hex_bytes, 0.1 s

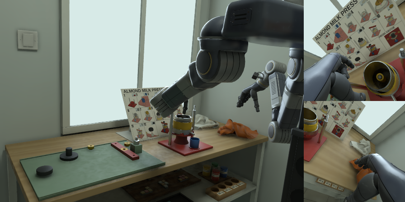R 504 230 1231, 0 100 0, -49 0 87, 96, tips 15 -12 123, 21 106 124, 4 106 125, -13 107 122, -28 104 102. L 145 260 1215, -2 100 -2, 68 0 -73, 47, tips 15 -5 124, 15 -90 125, 6 -43 75, -10 -40 66, -21 -39 60. Base. Camera 452, 1 18 98, 100 -6 0

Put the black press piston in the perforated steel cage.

8008008008008008000008008008008008008008008008008008008008008008006CF7E6812800800800B0E7FF7D57FF80282A7FB800800800800800800800800800800800800
